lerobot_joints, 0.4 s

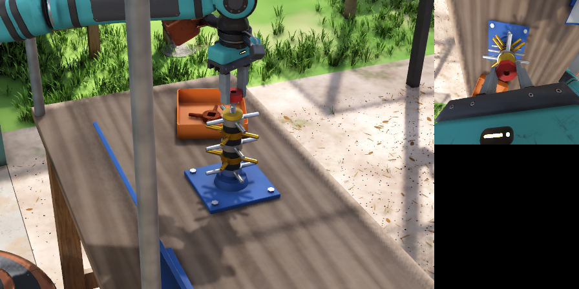R joints 25 9 76 0 95 -135, 682 -285 238, 0 0 -100, -94 -35 0, 38. Camera 103 -1528 951, 34 78 -52, 92 -40 1
{"j1.pos": 24.7, "j2.pos": 9.0, "j3.pos": 75.8, "j4.pos": 0.2, "j5.pos": 95.0, "j6.pos": -135.2, "grip.pos": 35}

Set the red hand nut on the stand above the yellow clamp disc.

{"j1.pos": 24.8, "j2.pos": 9.0, "j3.pos": 76.1, "j4.pos": 0.2, "j5.pos": 94.7, "j6.pos": -144.7, "grip.pos": 24}
